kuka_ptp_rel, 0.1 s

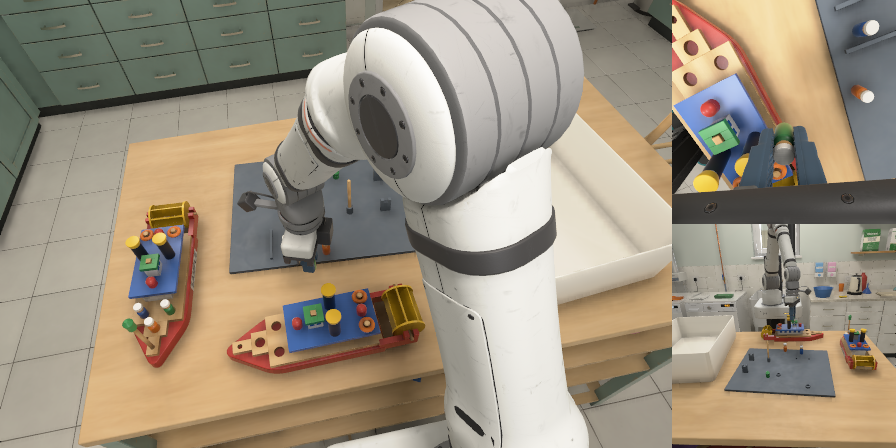R joints -21 21 122 -1 36 -48, 464 155 160, 1 -1 -100, 94 -34 1, 17. Torso joints 568. Base. Camera 49 156 796, 60 -8 -79, -18 -98 -5

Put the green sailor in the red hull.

PTP_REL {A1 -2.87, A2 -1.35, A3 1.65, A4 0.13, A5 -0.34, A6 0.13}
GRIP(0.3)
